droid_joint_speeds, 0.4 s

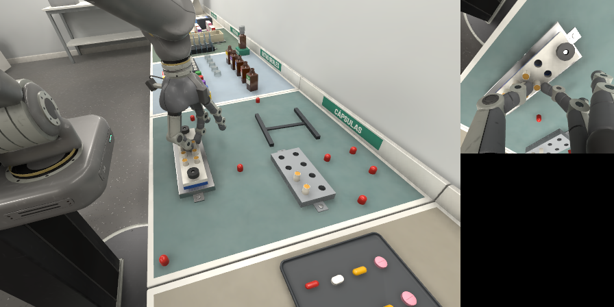R joints 85 38 101 140 -64 69 -14, 379 9 61, 0 0 -100, 74 68 0, 12, tips 0 -19 176, 30 103 173, 0 16 178, -30 95 176. Torso joints 665. Base. Camera 361 -472 407, 18 74 -65, 96 -28 -6

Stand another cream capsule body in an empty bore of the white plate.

[0.05, 0.01, -0.02, -0.21, 0.00, 0.18, -0.29, 0.86, 0.000, -0.007, 0.001, 0.000, 0.034, -0.026, 0.000, 0.010, 0.001, 0.000, 0.054, -0.031, 0.000, 0.000, 0.000, 0.000]
